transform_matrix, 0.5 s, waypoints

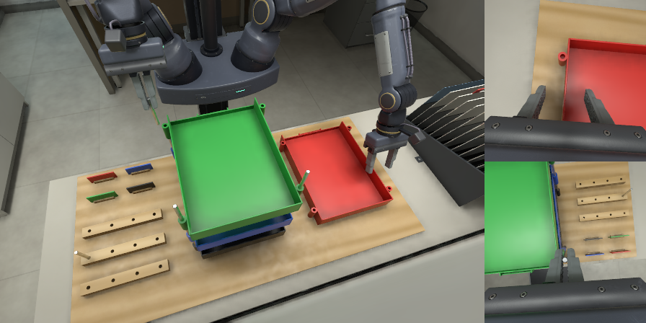R 430 -220 347, 34 -1 -94, -2 -100 0, 6. L 600 392 81, 42 0 -91, 0 -100 0, 60. Base. Camera 861 -148 749, -50 17 -85, 28 96 3
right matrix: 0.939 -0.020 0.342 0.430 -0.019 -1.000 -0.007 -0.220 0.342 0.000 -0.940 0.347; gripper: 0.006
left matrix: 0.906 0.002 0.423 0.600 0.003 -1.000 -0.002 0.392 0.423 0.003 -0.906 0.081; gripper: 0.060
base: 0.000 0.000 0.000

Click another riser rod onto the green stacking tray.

right matrix: 0.940 -0.015 0.340 0.423 -0.016 -1.000 -0.002 -0.206 0.340 -0.003 -0.940 0.337; gripper: 0.000
left matrix: 0.908 0.005 0.420 0.600 0.006 -1.000 0.000 0.392 0.420 0.002 -0.908 0.082
base: 0.000 0.001 0.000
